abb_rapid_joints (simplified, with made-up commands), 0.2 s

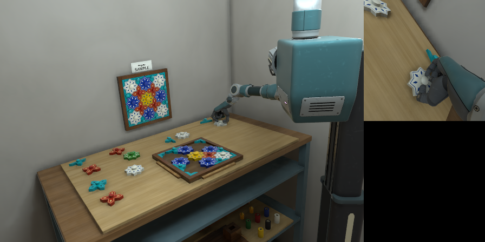R joints -26 52 43 64 75 -51 -34, 292 -713 22, 0 0 -100, 93 -36 0, 13, tips 17 27 106, 17 67 107, 6 43 74, -10 40 66, -21 39 59. Torso joints 828. Base. Camera 292 830 580, 14 -93 -33, -99 -12 -8
MoveAbsJ [-26.5,51.9,43.4,63.7,75.1,-51.5,-33.9], v10, fine, tool0;
g_MoveTo 13.5;
Set_thumb [17.0,26.6,106.2];
Set_index [17.3,67.0,107.3];
Set_middle [6.3,43.2,73.8];
Set_ring [-10.0,40.3,66.2];
Set_little [-21.4,38.7,59.0];
Set_torso [827.9];
Set_base [0.0,0.0,0.0];

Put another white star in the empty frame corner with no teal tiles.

MoveAbsJ [-26.2,51.7,43.1,63.4,75.1,-51.3,-34.2], v20, fine, tool0;
g_MoveTo 11.6;
Set_thumb [17.4,28.3,105.2];
Set_index [17.4,63.5,106.9];
Set_middle [6.3,44.2,73.3];
Set_ring [-10.0,40.3,64.7];
Set_little [-20.6,38.8,58.4];
Set_base [0.1,0.0,0.0];
